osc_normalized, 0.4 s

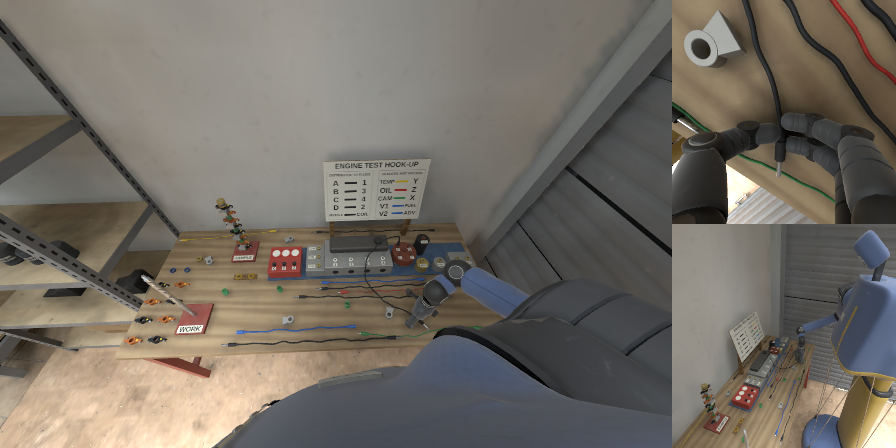R 328 -462 -1, 1 0 -100, 38 -92 1, 2, tips 0 -15 158, 15 6 160, -15 12 160. Base. Camera 126 -35 988, 62 -21 -75, -33 -94 0

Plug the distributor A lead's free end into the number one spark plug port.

[0.053, 0.000, -0.031, 0.000, 0.000, 0.000, 1.00, 0.000, 0.000, 0.000, 0.000, 0.000, 0.000, 0.000, 0.000, 0.000, 0.000, 0.000, 0.000]
